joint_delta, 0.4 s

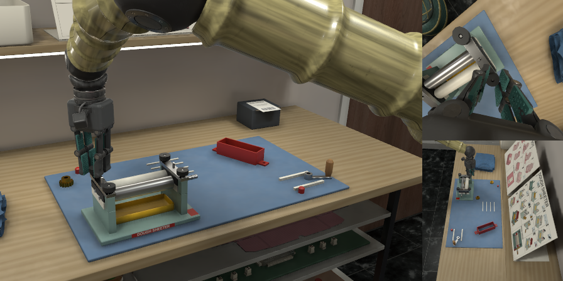R joints 114 3 -67 92 65 -67 41, 617 -728 138, 0 0 -100, 80 -60 0, 23. Torso joints 604. Base. Camera 653 220 562, -28 -89 -37, -96 29 3

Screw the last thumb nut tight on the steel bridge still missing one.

R454484452497549449973497
